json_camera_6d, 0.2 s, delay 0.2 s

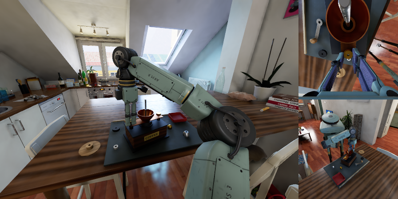R -86 86 433, -2 94 33, 49 30 -82, 23. Base. Head 13 19. Camera 352, 0 -95 -32
{"arm": {"position": [-0.086, 0.086, 0.433], "rotation": [0.871, -0.150, 0.468, 0.491, 0.299, -0.818], "gripper": 0.023}, "base": [0.000, 0.000, 0.000], "head": [0.226, 0.331]}

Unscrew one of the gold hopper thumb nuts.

{"arm": {"position": [-0.082, 0.086, 0.431], "rotation": [0.120, -0.330, 0.936, 0.993, 0.061, -0.106], "gripper": 0.019}, "base": [0.000, 0.000, 0.000], "head": [0.225, 0.331]}
